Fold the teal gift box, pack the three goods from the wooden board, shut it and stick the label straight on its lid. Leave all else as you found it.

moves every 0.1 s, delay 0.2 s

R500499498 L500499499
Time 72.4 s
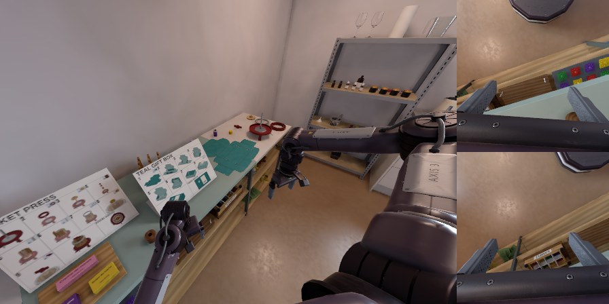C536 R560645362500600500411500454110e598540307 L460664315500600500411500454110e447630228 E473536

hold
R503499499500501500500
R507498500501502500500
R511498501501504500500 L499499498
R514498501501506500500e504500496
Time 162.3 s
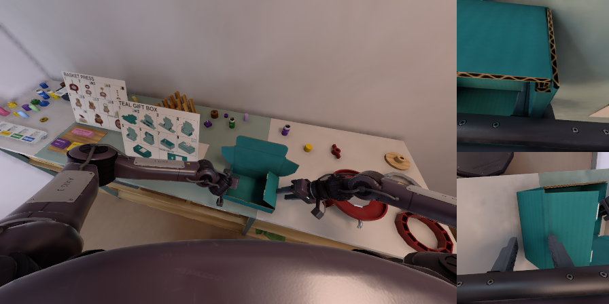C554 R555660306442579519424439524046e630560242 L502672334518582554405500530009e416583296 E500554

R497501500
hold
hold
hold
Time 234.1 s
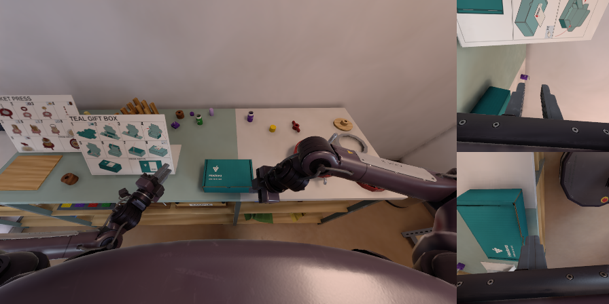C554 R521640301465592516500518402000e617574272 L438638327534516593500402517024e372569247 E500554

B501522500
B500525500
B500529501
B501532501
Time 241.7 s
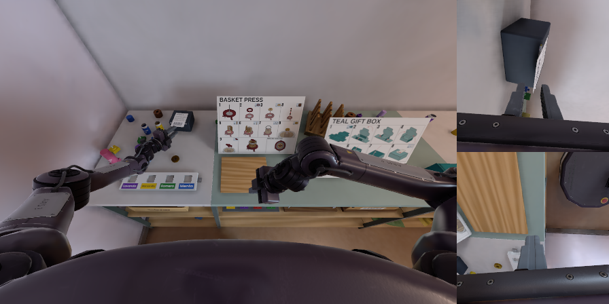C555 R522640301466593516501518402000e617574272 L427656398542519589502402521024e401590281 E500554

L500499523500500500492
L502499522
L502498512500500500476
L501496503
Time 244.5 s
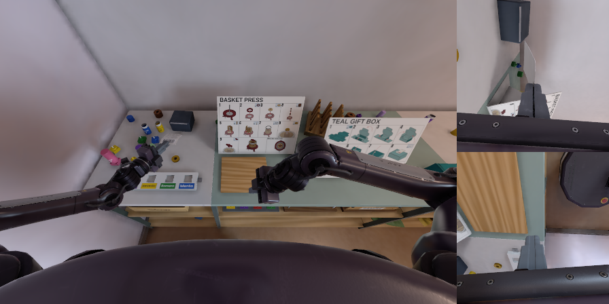C554 R522640301466593516501518402000e617574272 L433632351536518591501402519000e372564251 E500554

L508488449501499500500
L508489449
L507489454501499500500
L504493472
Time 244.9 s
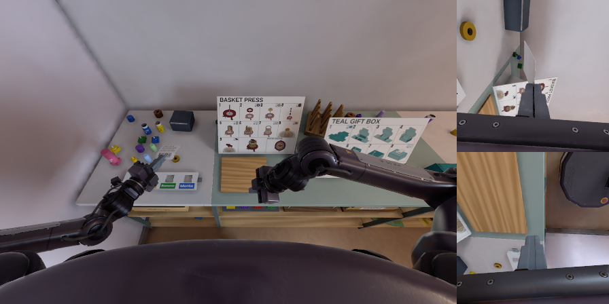C554 R522640301466593516501518402000e617574272 L435628331535517592500402518000e370561242 E500554

L502498491
hold
L501500500
hold
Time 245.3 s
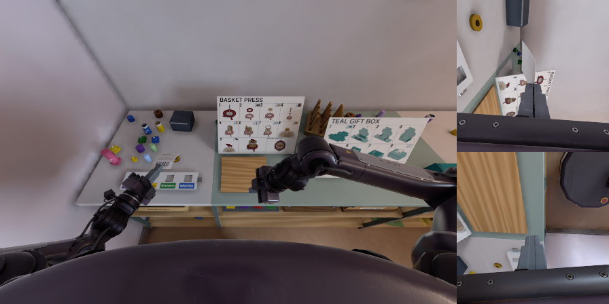C554 R522640302466593516501518402000e617574273 L436626321534517593500402518000e369558237 E500554

B500498500
B500494500
B500490500
B499486500
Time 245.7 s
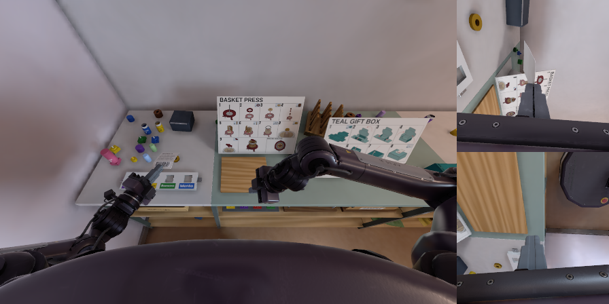C554 R522640301466593516501518402000e617574273 L437626321534517593500402518000e370558237 E500554

B499483500
B499479499
B499475499
B499471500
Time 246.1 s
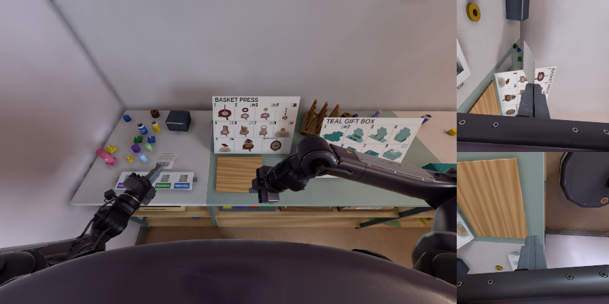C554 R522640301466593516501518402000e616574272 L437626321534517592500402518000e369558237 E500554

B499468500
B499464499
B499461499
B499458500
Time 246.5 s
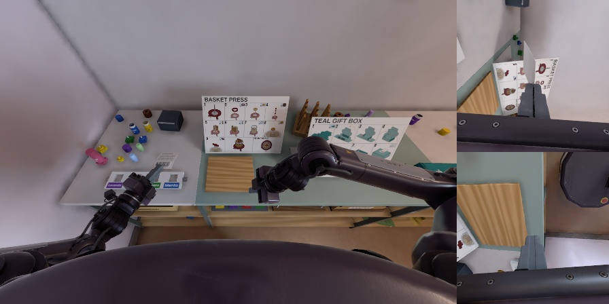C554 R522640301466593516501518402000e616574272 L437626321534517592500402518000e368558237 E500554

B498455500
B498451499
B498448499
B498446499
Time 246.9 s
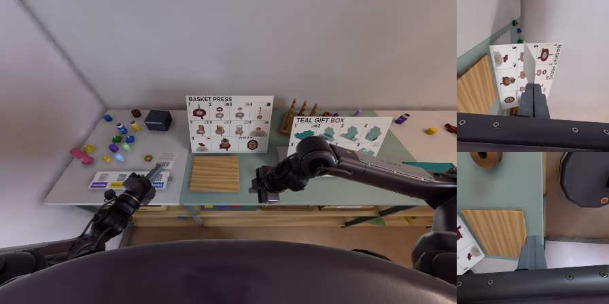C554 R522640301466593516501518402000e615574272 L437626321534517592500402518000e367558237 E500554

B498444499
B498441499
B498439499
B498437499
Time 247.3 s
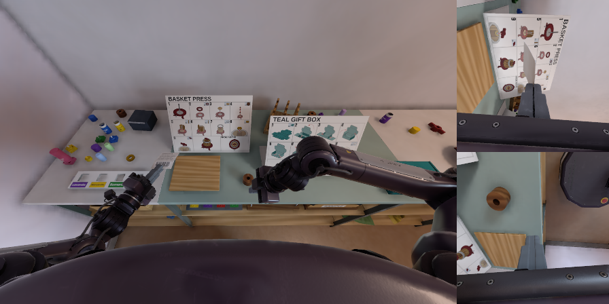C554 R522640301466593516501518402000e614574273 L437626321534517592500402518000e366558237 E500554

B498435499
L501499499 B498433500
B498432500
B497431499
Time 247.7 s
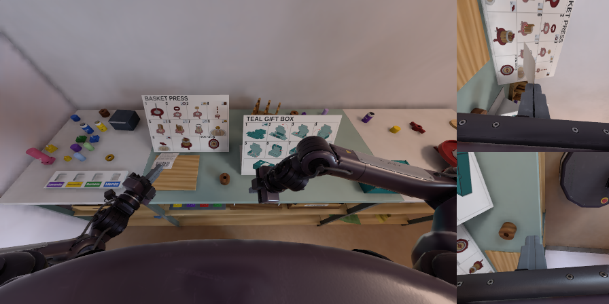C554 R522640301466593516501518402000e614574273 L437626321534517592500402518000e366558237 E500554

B497430498
B497429499
B498429499
B498428499
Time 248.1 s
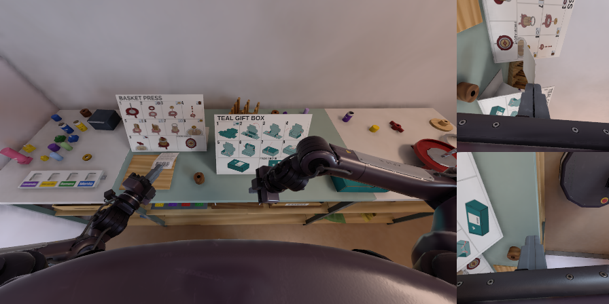C554 R522640301466593516501518402000e613574273 L436626321534517592500402518000e366558237 E500554

B498428499
B497428499
B497428499
B498428499
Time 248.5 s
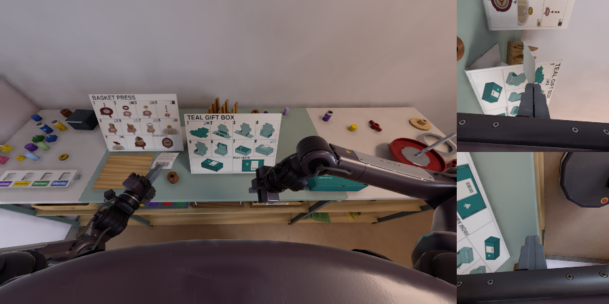C554 R522640301466593516501518402000e613574273 L436626321534517592500402518000e365558237 E500554

B498430499
B497430499
B497431499
B498433499
